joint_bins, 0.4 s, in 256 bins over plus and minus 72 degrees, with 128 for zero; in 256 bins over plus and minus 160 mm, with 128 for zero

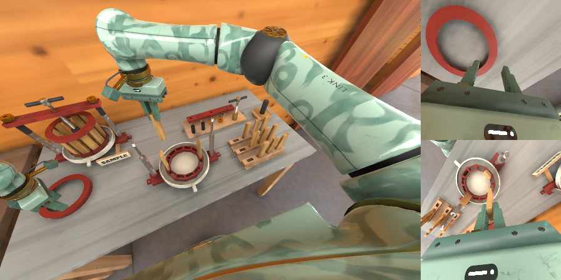R joints 103 0 -90 66 135 -114 -50, 509 37 1087, -1 0 -100, 44 90 -1, 11. L joints 71 69 -88 92 103 -82 -7, 436 441 861, -1 1 -100, -81 -58 0, 50. Torso joints 359. Base. Camera 130 -23 1390, 59 -20 -78, -32 -95 0

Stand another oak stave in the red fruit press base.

113 126 125 129 108 141 122 1 128 128 128 128 128 128 128 116 128 128 128 128
